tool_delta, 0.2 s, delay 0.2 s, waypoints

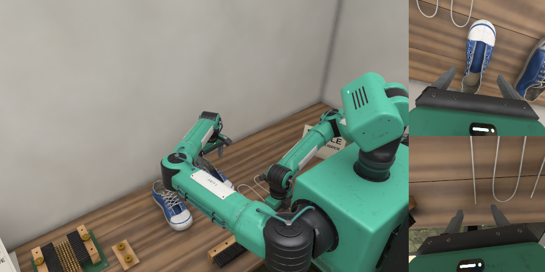R 253 1029 859, 6 100 -6, 73 0 68, 67. L -3 940 1106, 0 100 0, -76 0 -65, 100. Base. Camera 1073, -2 59 81, 100 3 0

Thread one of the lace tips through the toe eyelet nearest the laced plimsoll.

R500494513500500500500 L500499500501500500501 B500500500
